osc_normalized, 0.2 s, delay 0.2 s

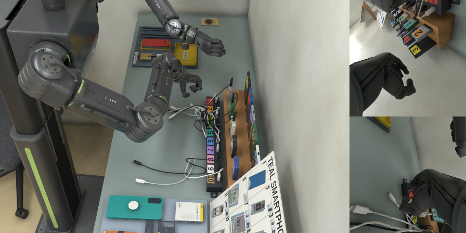R 439 166 62, 22 -20 -96, 68 73 0, 9, tips 14 24 91, 15 55 92, 6 36 62, -8 34 55, -18 33 50. L 548 294 191, 96 23 -14, -23 97 0, 6, tips 14 -26 90, 15 -53 92, 5 -37 62, -9 -34 55, -18 -32 50. Base. Camera 492 -991 1109, -7 70 -71, 99 11 0

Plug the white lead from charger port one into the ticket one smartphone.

[0.000, 0.000, 0.000, 0.003, 0.003, -0.004, 0.79, 0.000, 0.000, 0.000, 0.000, 0.000, 0.000, 0.000, 0.000, 0.000, 0.000, 0.000, 0.000, 0.000, 0.000, 0.000, 0.000, 0.000, 0.000, 0.000, 0.000, 0.000, 0.85, 0.000, 0.000, 0.000, 0.000, 0.000, 0.000, 0.000, 0.000, 0.000, 0.000, 0.000, 0.000, 0.000, 0.000, 0.000, 0.000, 0.000, 0.000]
